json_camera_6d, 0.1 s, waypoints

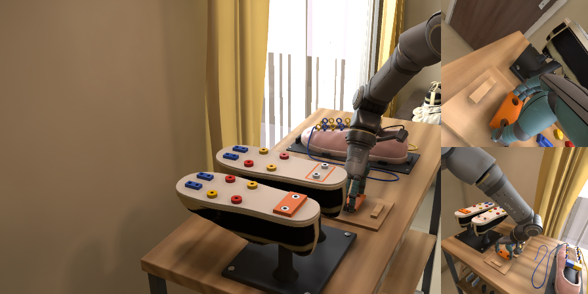R 294 113 1112, 6 91 42, -54 38 -75, 60, tips 13 4 105, 18 77 106, 3 77 105. Base. Camera 612, -6 -91 -42
{"arm": {"position": [0.294, 0.113, 1.112], "rotation": [0.837, 0.181, -0.516, -0.543, 0.380, -0.749], "gripper": 0.060, "thumb": [0.013, 0.004, 0.105], "index": [0.018, 0.077, 0.106], "middle": [0.003, 0.077, 0.105]}, "base": [0.000, 0.000, 0.000]}

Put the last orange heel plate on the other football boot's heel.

{"arm": {"position": [0.292, 0.086, 1.099], "rotation": [0.838, 0.181, -0.515, -0.543, 0.380, -0.749], "gripper": 0.046, "thumb": [0.015, 0.035, 0.100], "index": [0.017, 0.055, 0.104], "middle": [0.003, 0.065, 0.104]}, "base": [0.000, 0.000, 0.000]}
